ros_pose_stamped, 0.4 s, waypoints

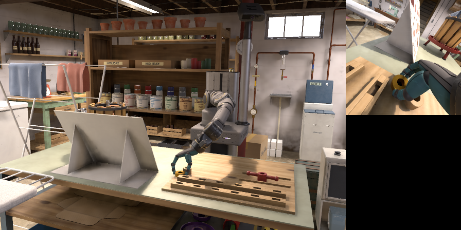R 672 28 24, 37 -2 -93, -6 -100 0, 36, tips 12 15 104, 18 63 105, 3 64 105. Base. Camera 1755 428 461, -91 -37 -17, -38 93 1
pose: {position: {x: 0.6718, y: 0.0278, z: 0.0245}, orientation: {x: 0.981, y: -0.027, z: 0.191, w: 0.006}}
gripper: {position: 0.0363}
thumb: {thumb_x: 0.0123, thumb_y: 0.0150, thumb_z: 0.1041}
index: {index_x: 0.0179, index_y: 0.0634, index_z: 0.1053}
middle: {middle_x: 0.0033, middle_y: 0.0644, middle_z: 0.1055}
base: {forward: 0.0000, left: 0.0000, turn_left: 0.000}

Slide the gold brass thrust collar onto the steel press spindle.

pose: {position: {x: 0.6684, y: 0.0220, z: 0.0606}, orientation: {x: 0.981, y: -0.027, z: 0.191, w: 0.005}}
gripper: {position: 0.0209}
thumb: {thumb_x: 0.0136, thumb_y: 0.0258, thumb_z: 0.1022}
index: {index_x: 0.0176, index_y: 0.0523, index_z: 0.1032}
middle: {middle_x: 0.0033, middle_y: 0.0580, middle_z: 0.1034}
base: {forward: 0.0000, left: -0.0002, turn_left: 0.000}
